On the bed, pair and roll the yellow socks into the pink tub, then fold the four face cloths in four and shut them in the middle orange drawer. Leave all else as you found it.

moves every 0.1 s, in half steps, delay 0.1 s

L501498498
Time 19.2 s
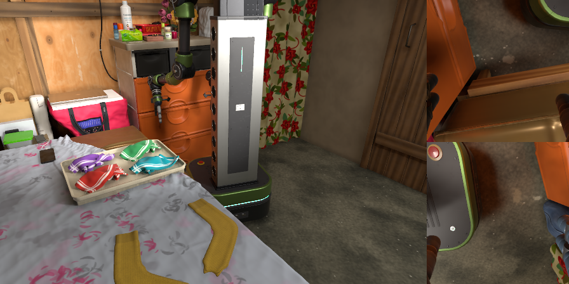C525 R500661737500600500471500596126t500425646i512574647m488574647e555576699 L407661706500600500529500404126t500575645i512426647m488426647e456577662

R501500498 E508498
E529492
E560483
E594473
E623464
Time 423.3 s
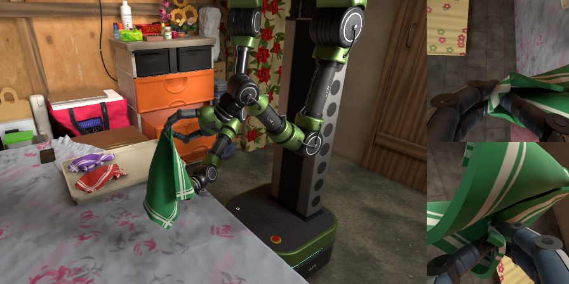C525 R458630454454443432532418548000t500493645i512504647m488504646e521605568 L466578446402518492518598501000t500508643i512495646m488496646e575605484

R499498509503500499500 L505502503
R499498519507498497500 L508506506
R498498532512498493500 L513512509503502499500
R497498544516496491500 L517516511504502498500
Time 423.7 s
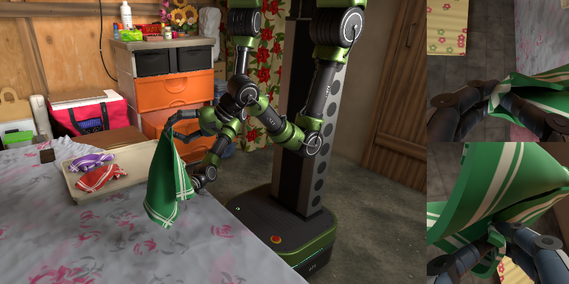C525 R457630455454444431531417546000t500493645i512504647m488504646e523605571 L466579446402518492518598501000t500508643i512495646m488496646e577605485

R496496553518494488500 L520522513504502498500
R495494557521494487500 L524524514504502498500
R497492558522494486500 L524526514504502498500
R497490558522494486500 L524526514505502496500
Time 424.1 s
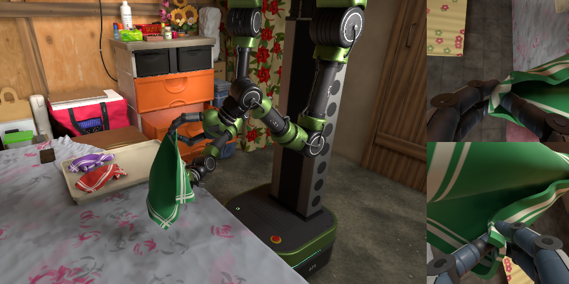C525 R456630463453455424524411538000t500493645i512504647m488504646e528607583 L470582448402519494519598503000t500508643i512495646m488496646e581606487

R497488558520494485500 L523526516505502496500
R497486558520492485500 L523524516505502496500
R499484559520492485500 L526526515505502496500
R500482558520492485500 L524524514505502496500
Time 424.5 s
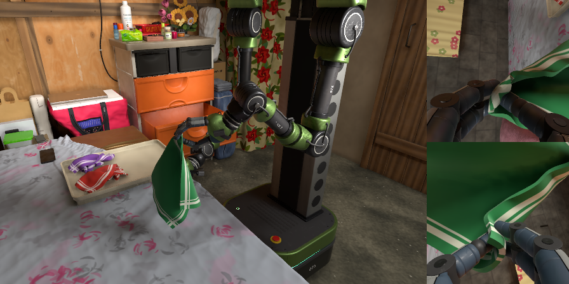C525 R455629473453469417515405527000t500493645i512504647m488504646e535607591 L473587450402521496521598506000t500508643i512495646m488496646e585606490

R500480558520492485500 L526526515505502496500
R501478556519492486500 L524526514505502496500
R501476556517490485500 L524526514505502496500
R504476555517490485500 L524526514505502496500
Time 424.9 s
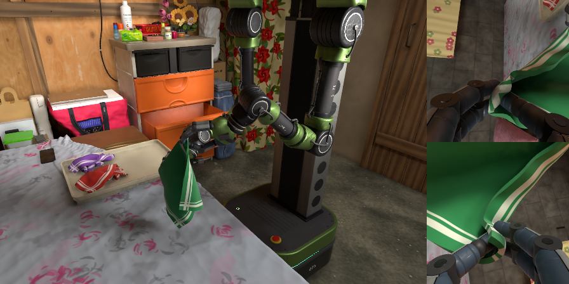C525 R455627482455483412506402517000t500493645i512504647m488504646e540606596 L477591453403524497523597508000t500508643i512495646m488496646e589607492

R504474555517490485500 L524526514505502496500
R505472554516490487500 L524526514505502496500
R506470552516488487500 L524524514505502496500
R505468549513488487500 L526524515505502496500
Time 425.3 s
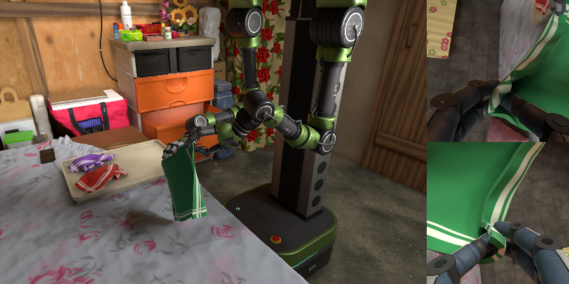C525 R456623490459495409497400507000t500493645i512504647m488504646e545605597 L481596455403526499525596511000t500508643i512495646m488496646e593607495

R506466548513486487500 L524524514505500496500
R508464549512486489500 L524526514507500497500
R509462547514484490500 L524526514507500497500
R510460546514482490500 L524526514508502496500
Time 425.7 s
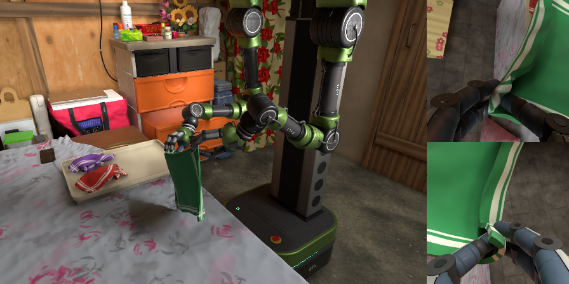C525 R457618498466505406490401499000t500493645i512504647m488504646e547605596 L485600457404527500527595514000t500508643i512495646m488496646e598607498

R511458541514480490500 L526526515506502494500
R512456539513480492500 L523526516506500494500
R513456535512480493500 L523524516505500496500
R513458531511480495500 L522522515505500496500
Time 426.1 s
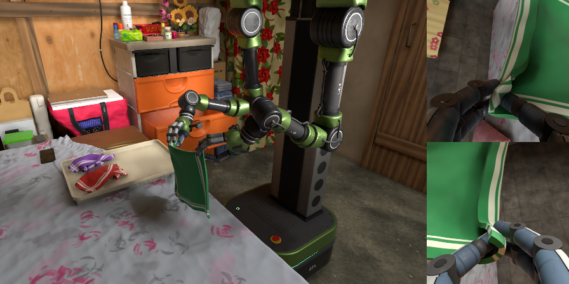C525 R459612505477514404485402490000t500493645i512503647m488503646e545605592 L488604459405530502530594517000t500508643i512495646m488496646e601606501

R513464523509480494500 L519518511505500496500
R512470518508484496500 L516516508
hold
hold
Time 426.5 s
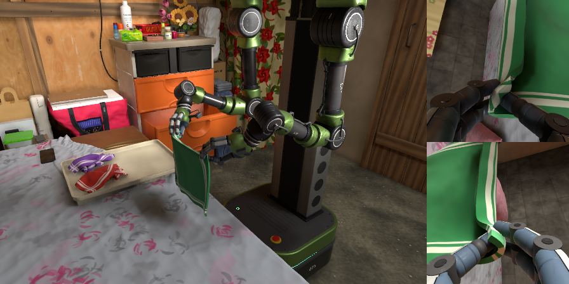C525 R461606509487519403484403483000t500493645i512503647m488503646e541606590 L491607461405532502532593520000t500508643i512495646m488496646e604606502

R501496503500498500500
R502498501
hold
hold
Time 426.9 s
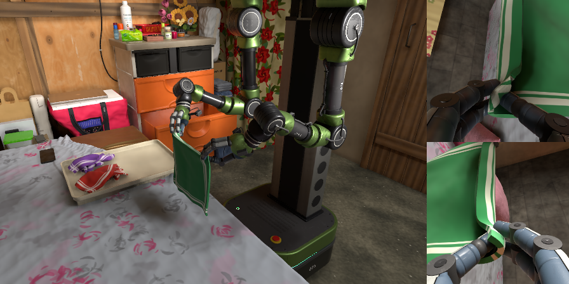C525 R461606509488520403484403482000t500493645i512503647m488503646e541606590 L491608461405532502532593520000t500508643i512495646m488496646e604606503

hold
hold
hold
hold
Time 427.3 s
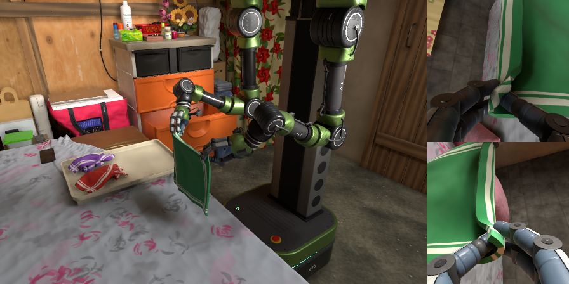C525 R461606509488520403484403482000t500493645i512503647m488503646e541606590 L491608461405532502532593520000t500508643i512495646m488496646e604606503

hold
hold
hold
hold
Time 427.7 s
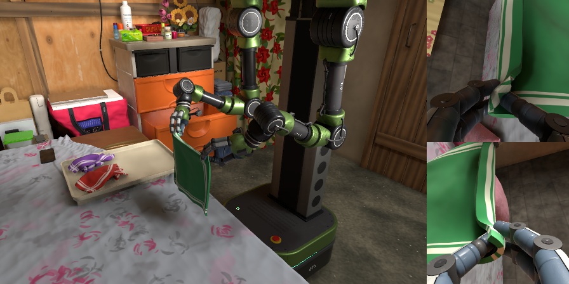C525 R461606509488520403484403482000t500493645i512503647m488503646e541606590 L491608461405532502532593520000t500508643i512495646m488496646e604606503

hold
hold
R502506501501500498500 L502506501503500499500
R500516500504500498500 L502516501
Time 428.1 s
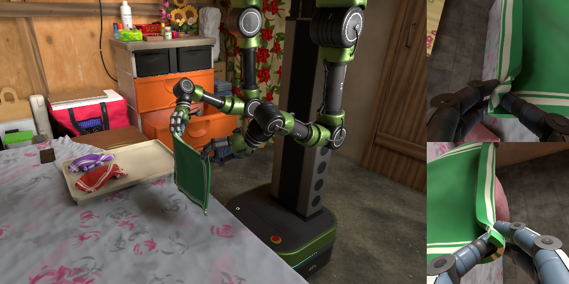C525 R461606509488520403483403482000t500493645i512503647m488503646e541606590 L491608461405532503532593520000t500508643i512495646m488496646e604606503

R500530500506500494500 L499528502503500495500
R498540499507500493500 L497538501504500493500
R495548497509500489500 L494544498506500492500
R492552494511500488500 L492550497507500490500
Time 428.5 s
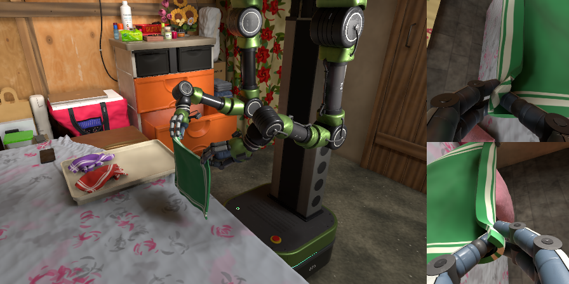C525 R461612509489524403480404479000t500493645i512503647m488503646e540606590 L491614461406534503534591522000t500508643i512495646m488496646e604606502

R485552490513500487500 L487550494508502488500
R480548487513500487500 L481548489507502486500
R472540481513500487500 L471540483506500487500
R462534477512500489500 L462534477506500487500
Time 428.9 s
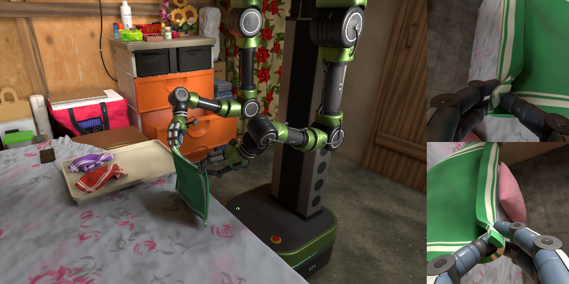C525 R458620507491531405473408472000t500493645i512503647m488503646e535607588 L488622460409541506541588526000t500508643i512495646m488496646e600606499

R457526474512500489500 L456526475507500490500
R454522472511500491500 L454522472506500492500
R454518472511500491500 L454520472506500492500
R454520472510500492500 L454520472506500492500
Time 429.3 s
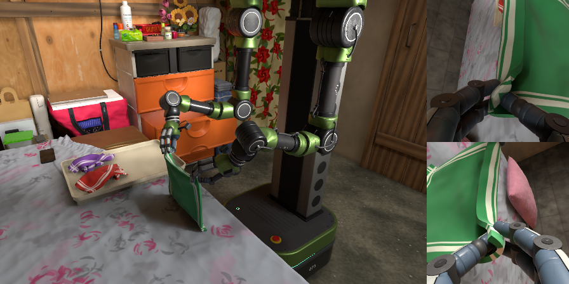C525 R451625502493538408468411466000t500493645i512503647m488503646e525607583 L480626455411545507545585529000t500508643i512495646m488496646e591607494

R454522472508500491500 L454522472504500491500
R454524472507500493500 L454524472504500491500
R456524473507500493500 L456524473503500492500
R456526473507500493500 L456526473504500493500
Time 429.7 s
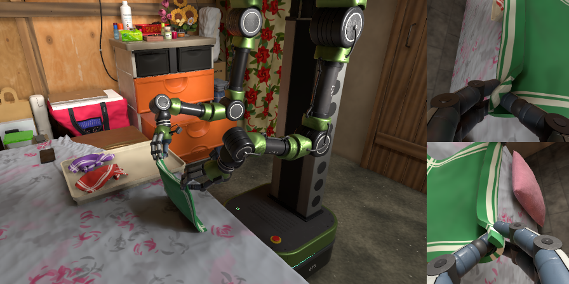C525 R443629497495542409464415462000t500493645i512503647m488503646e516605579 L473630450413549509549581531000t500508643i512495646m488496646e583606488

R455526474507500493500 L456526473504498493500
R455526474507502493500 L456526473504498493500
R455526474509502494500 L456526473504500493500
R456526473509500494500 L456526473504500493500
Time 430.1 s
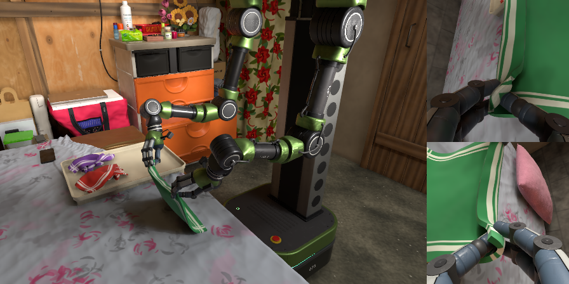C525 R436633493497546411461418459000t500493645i512503647m488503646e507603574 L465635446415552510552579533000t500508643i512495646m488496646e575604483

R456524473509500494500 L456524473503500492500
R456524473506500494500 L456524473503500492500
R456524473506500494500 L456524473
R454524472 L456524473503500495500
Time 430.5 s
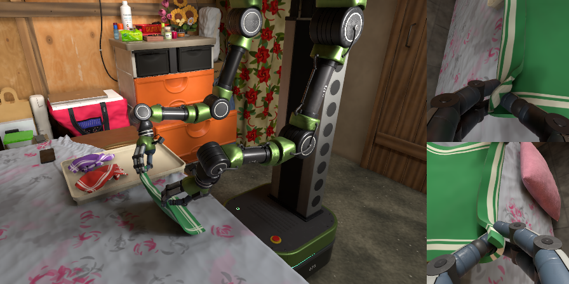C525 R428638488499549413458421456000t500493645i512503647m488503646e498600569 L458639441417555511555576535000t500508643i512495646m488496646e566601477

R454524472505500496500 L456524473
R456524473505502496500 L454524472503500495500
R456524473505502496500 L454524472
R456522473505502496500 L454524472502498494500
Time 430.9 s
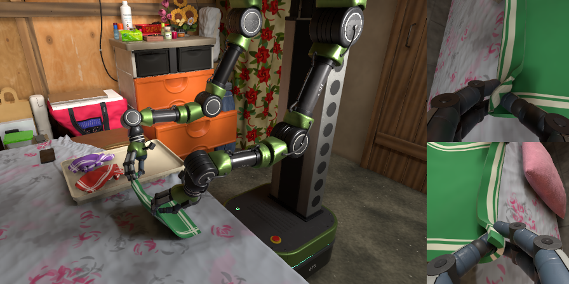C525 R421642483500551414456423454000t500493645i512503647m488503646e490595564 L450644436418556512557574536000t500508643i512495646m488496646e558597471

R456520473505500496500 L457522474
R459518475505500496500 L461520476502500497500
R466516479 L467516480502500497500
R474512485 L474512485
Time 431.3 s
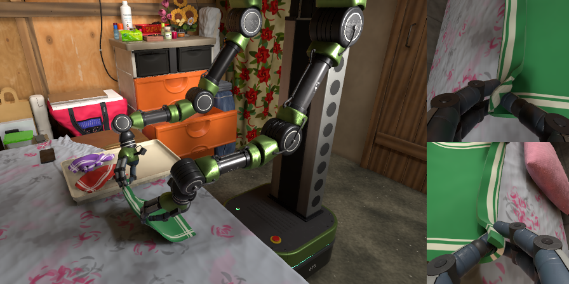C525 R414646479501553415454425452000t500493645i512503647m488503646e480588558 L444648432420558513558572537000t500508643i512495646m488496646e550592466

R484506492503500499500 L485506490
R493502496
hold
hold
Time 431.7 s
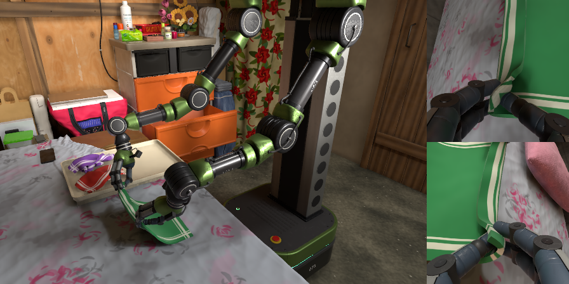C525 R412647478501554416454426451000t500493645i512503647m488503646e477585557 L442649431420559513559572537000t500508643i512495646m488496646e547590465

R502498501
hold
R503498502 L503498502
R508500506 L506498506
R515502513501500498500 L511498509
R524504518 L516500516
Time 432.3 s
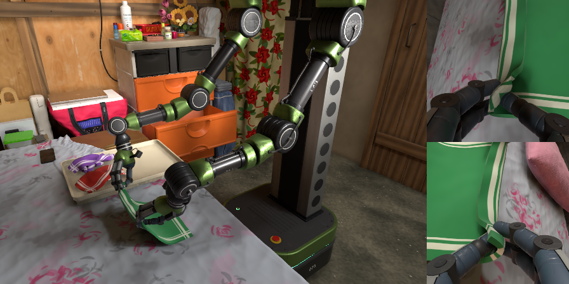C525 R413647478501554416454426451000t500493645i512503647m488503646e478586557 L442649431420559512558572537000t500508643i512495646m488496646e548590465

R530506523502500497500 L523502520
R535510526 L528504523
R537510527502502497500 L532506524
R541512528502500497500 L535508526
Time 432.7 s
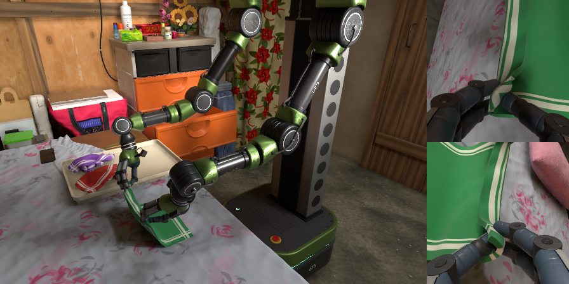C525 R418649482502555417453427450000t500493645i512503647m488503646e484591560 L446649435420559512559572537000t500508643i512495646m488496646e552594468

R541514528502500497500 L538510526
R543514526 L538512526499500497500
R541516525501500498500 L539514524
R542516523501500498500 L539516524
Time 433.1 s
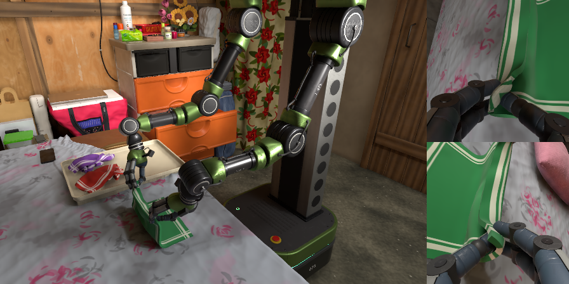C525 R424651486502556417452428450000t500493645i512503647m488503646e490595564 L452651439421560512559571537000t500508643i512495646m488496646e558597472

R540518522 L542518523501500498500
R540520522501500498500 L542520523
R540522522 L540524522
R539524521501500498500 L539524521503500499500
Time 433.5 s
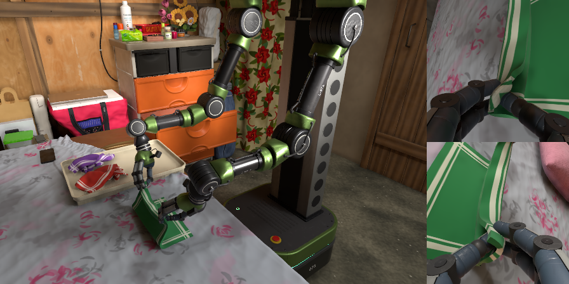C525 R430655490503557418451429449000t500493645i512503647m488503646e496598567 L458655443421560512560571537000t500508643i512495646m488496646e564600476

R537526520501500498500 L537528520
R535530519 L535530519501500498500
R535532519501500498500 L534532521
R534534521 L534534521501500498500
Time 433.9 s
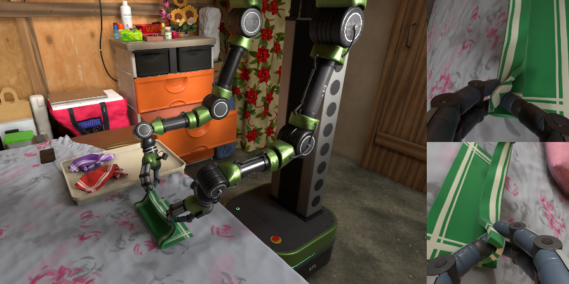C525 R436660493503557418450430449000t500493645i512503647m488503646e501601570 L464660446421560513560570538000t500508643i512495646m488496646e569602479

R533532520503500499500 L534534521501500498500
R533534520504500498500 L534532518502500497500
R532532517 L532532517
R530534516502500497500 L528532516
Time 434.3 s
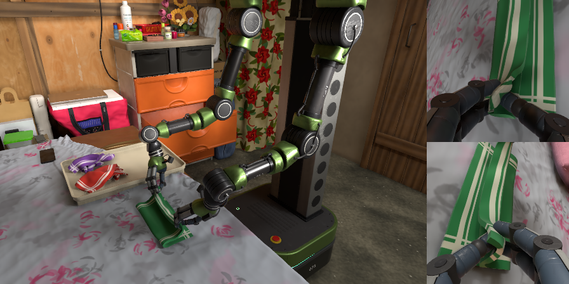C525 R441665496504559419450431448000t500493645i512503647m488503646e505602572 L469665449422561514561569539000t500508643i512495646m488496646e573604482

R524532514 L524534514502500497500
R518528510502500497500 L518528510502500497500
R512524508504500498500 L511522505503500495500
L505514503
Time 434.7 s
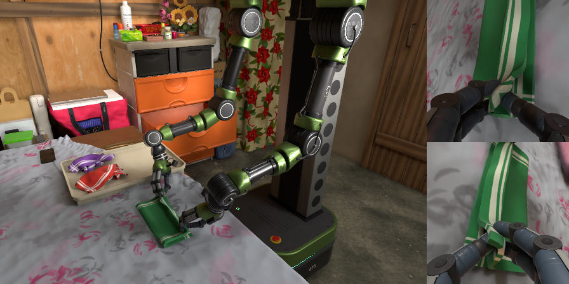C525 R444670498505559420449432447000t500493645i512503647m488503646e507603573 L472670451423562514562567540000t500508643i512495646m488496646e574604482

hold
L502502501
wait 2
R495494497 L495494497499500502500
R487488491 L488488492
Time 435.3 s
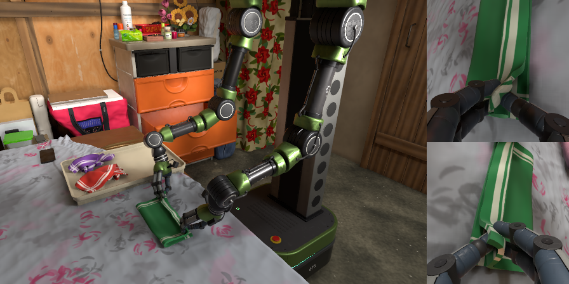C525 R445671498505560420449433446000t500493645i512503647m488503646e506603573 L472671451424563515563567540000t500508643i512495646m488496646e574604482

R477480484497500501500 L478480485498500503500
R470476480496500502500 L472474481498500503500
R462470477 L464470478497500505500
R459468475496500502500 L461466476
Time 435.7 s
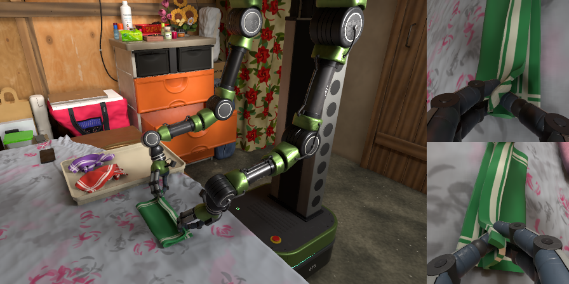C525 R441669496505559420449432447000t500493645i512503647m488503646e503601571 L469668449423562514562568539000t500508643i512495646m488496646e571603480

R457462474 L459462475496500502500
R457462474499500502500 L459462475
R457462474 L457462474
R456466473 L456466473
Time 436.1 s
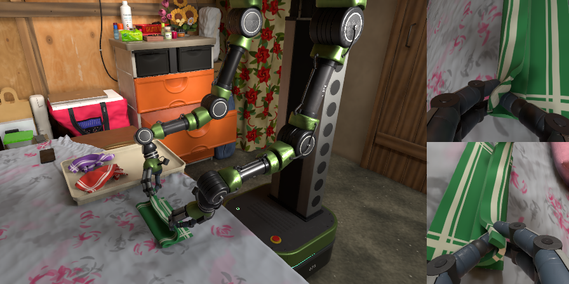C525 R434663492504558419450431448000t500493645i512503647m488503646e496599567 L462663444422561513561570538000t500508643i512495646m488496646e565601477

R454474472 L452472470
R451480469 L451482469
R452488470 L452488470
R454492472 L456492473
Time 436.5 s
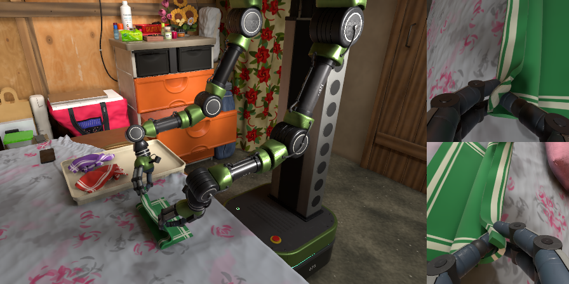C525 R426659487504558419450431448000t500493645i512503647m488503646e488594563 L454659439422561513561570538000t500508643i512495646m488496646e557597472

R462496477 L462494477
R471496483 L471496483
R487500494 L488500492
R505502503 L505502503
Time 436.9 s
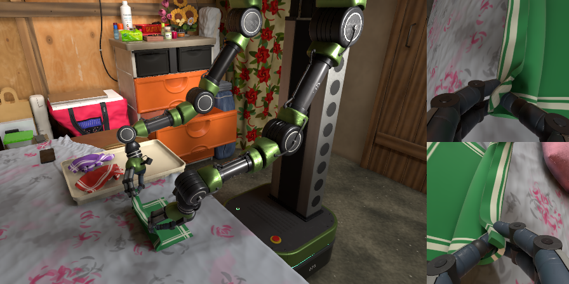C525 R420659483504558419450431448000t500493645i512503647m488503646e482589559 L448658436422561513561570538000t500508643i512495646m488496646e552593468

R520506513501500498500 L523508513501500498500
R533510520502500497500 L531510518502500497500
R538514523 L538514523
R543520526504500498500 L541518525502500497500
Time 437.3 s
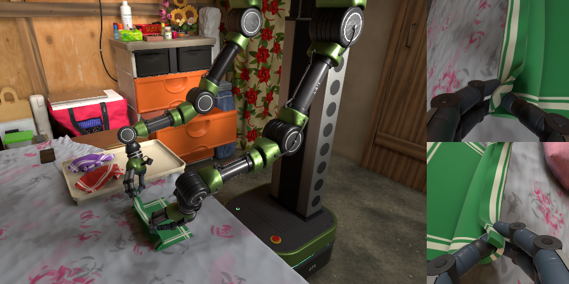C525 R423660485505559419449432447000t500493645i512503647m488503646e485592561 L451660437423562513562569538000t500508643i512495646m488496646e555595470

R543520526 L543522526
R543522526 L544524527
R544524525501500498500 L543524526501500498500
R543526526 L543526526
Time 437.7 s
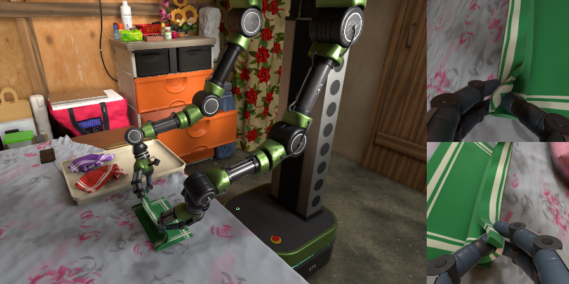C525 R430664489505560420449433447000t500493645i512503647m488503646e492596565 L458664442424563514563568539000t500508643i512495646m488496646e561599474

R543526526 L543526526
R543526526 L541526525
R541524525 L541524525
R538522523 L538522523
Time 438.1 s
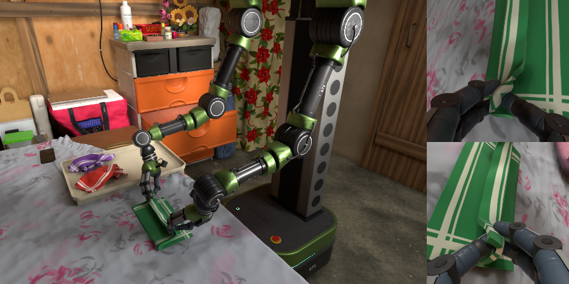C525 R436668493505560420448433446000t500493645i512503647m488503646e498600568 L464668446424563514563567539000t500508643i512495646m488496646e567602478

R533518520 L533518520
R526514515 L526514515
R515508510 L516508508
R508504506
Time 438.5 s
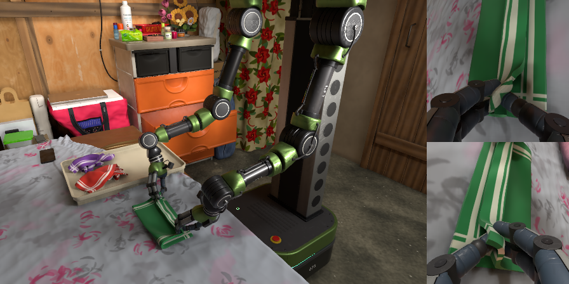C525 R441671496505560420448433446000t500493645i512503647m488503646e502601571 L469671449424563514563567539000t500508643i512495646m488496646e571603480

hold
hold
R505500503 L505500503
R510502507 L510502507502500501500
R515504510 L515504510
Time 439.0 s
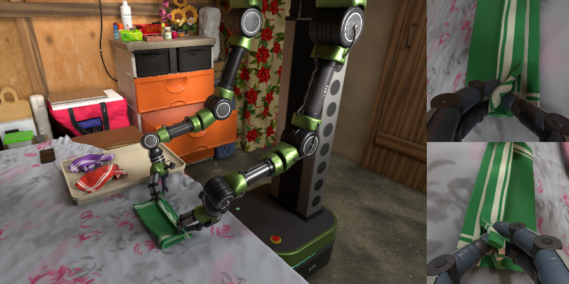C525 R442672497505560420448433446000t500493645i512503647m488503646e503602571 L470672449424563514563567539000t500508643i512495646m488496646e572603481

R516504508499498502500 L515504510
hold
L508502503
hold
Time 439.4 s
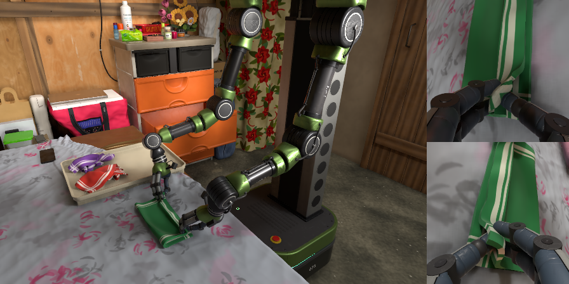C525 R444672498505560420449433446000t500493645i512503647m488503646e505602572 L472672451424563515563567540000t500508643i512495646m488496646e574604482

hold
hold
R502498504t500528483m500480489 L502498501t500477487
R502498504503502499500t500519489i500486492m500488493 L502496501501498498500t500484492i500513493m500513493
R504496505t500502496i500502497m500503498 L503496502t500499499i500498498m500498498
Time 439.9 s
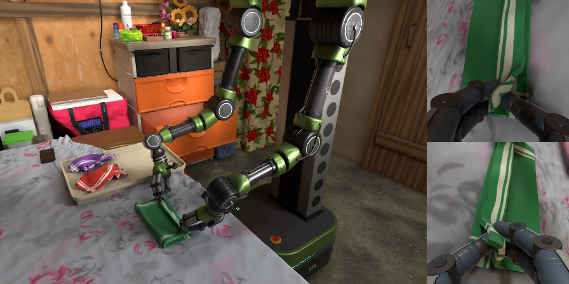C525 R444672498506560420449433446000t500493645i512503647m488503646e505603572 L472672451424563515563567540000t500508643i512495646m488496646e574604482

R504496505t500489500i500513500m500513501 L506494502t500509502i500488500m500487500
R504494508t500487500i500515500m500515501 L509496501t500512502i500487500m500486500
R504494512t500486502i500515501m500515502 L511494498t500513503i500488501m500486501
R507496519t500494501i500508501m500507501 L518496498t500506501i500494500m500493500
